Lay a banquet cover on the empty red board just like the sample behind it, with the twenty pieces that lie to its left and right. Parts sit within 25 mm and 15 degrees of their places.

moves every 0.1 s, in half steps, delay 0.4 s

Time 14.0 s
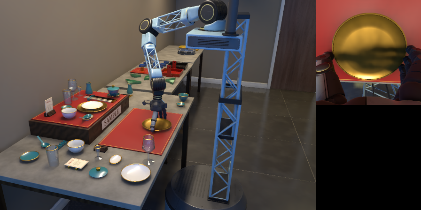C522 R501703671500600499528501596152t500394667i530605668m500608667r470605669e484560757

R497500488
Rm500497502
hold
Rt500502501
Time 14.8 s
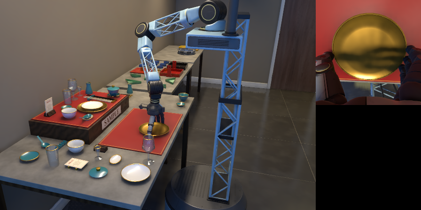C522 R498703657500600499528501596152t500394667i530605669m500608667r470605669e481564749

Rt500499498i500501498m500501499r500501498
R500500500t500498498i500502498m500502499r500502498
Rt500494496i500506496m500506497r500506496
Rt500493495i500506496m500505497r500507496
R500490500i500505497m500503498
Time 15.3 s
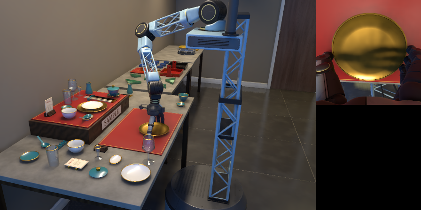C522 R498703657500600499528501596152t500393666i530606668m500609666r470606668e481564749

R501472498t500496497i500503498r500503498
R505456476500496500500t500497498
R513446441500486500500r500501499
R518448409500478500500i500501499
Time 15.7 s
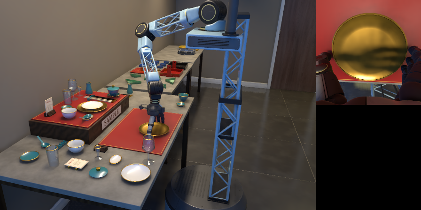C522 R498703657500600499528501596152t500388662i530611664m500614663r470612664e481564749

R519454389502474500500t500499499e452498400
R515462381502474500500
R513466380500472500500
R506468379500472500500
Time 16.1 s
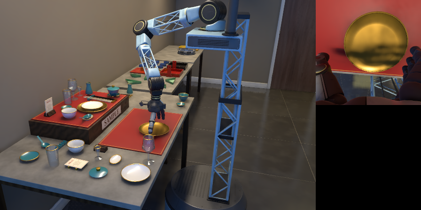C522 R500693647499600498520502598152t500385660i530613663m500614663r470614663e475559741

R499470377500470500500e468490376
R493470374500470500500e475486378
R486470374500468500500e481482377
R480470371500468500500e486476380
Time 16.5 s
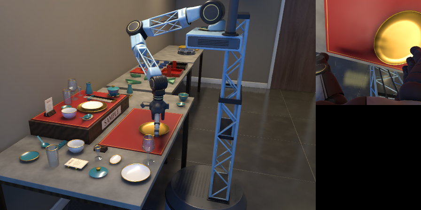C522 R503686625500600499502501600152t500384660i530613663m500614663r470614663e468559722

R473472371500468500500e493478384
R466472373500468500500e499478391
R458474374500468500500e504478396
R450480376498468500500e511486399
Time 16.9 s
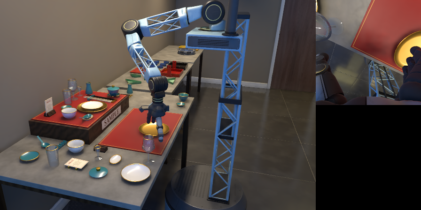C522 R501679596500600501477499597152t500384660i530613663m500614663r470614663e461555689

R444486378498468500500e517496406
R439498383498468500500
R432512387500470502500
R435532400499474502500
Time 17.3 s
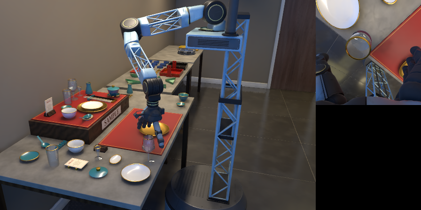C522 R492674569500600501455499589152t500384660i530613663m500614663r470614663e462550666

R444554419499478502500
R459564448499486502500
R478560476499492502500
R490542494
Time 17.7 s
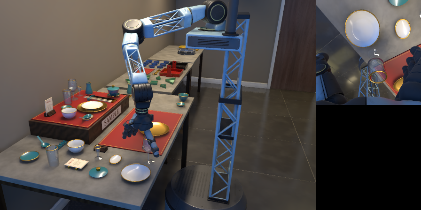C522 R480676545500600502436499577152t500384659i530613663m500614663r470614663e469553646

hold
R497504503
hold
hold
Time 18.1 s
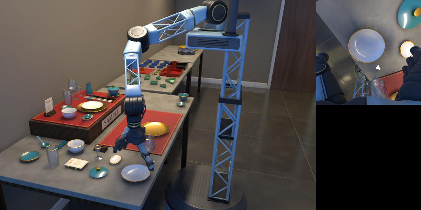C522 R474688538500600502431499572152t500384659i530613663m500614663r470614663e475561637

R502500501
Re499488494
Re499476486
Re499470480
